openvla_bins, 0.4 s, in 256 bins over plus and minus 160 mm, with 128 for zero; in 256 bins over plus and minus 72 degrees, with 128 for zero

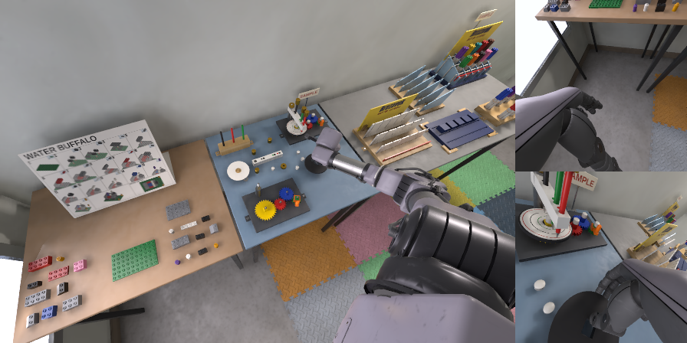R 291 -71 978, -10 60 80, 61 -59 52, 29, tips 13 24 124, 22 68 125, 5 69 124, -12 43 56, -28 40 51. L -107 701 524, 54 40 74, 78 9 -61, 96, tips 15 12 123, 26 -105 124, 5 -106 125, -16 -106 122, -40 -102 103. Base. Head -53 60. Camera 856, 0 -50 -87

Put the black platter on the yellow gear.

106 146 107 128 114 105 39 128 128 128 128 128 128 128 128 128 128 128 128 128 128 128 128 128 128 128 128 128 255 128 128 128 128 128 128 128 128 128 128 128 128 128 128 128 128 128 128 128 128
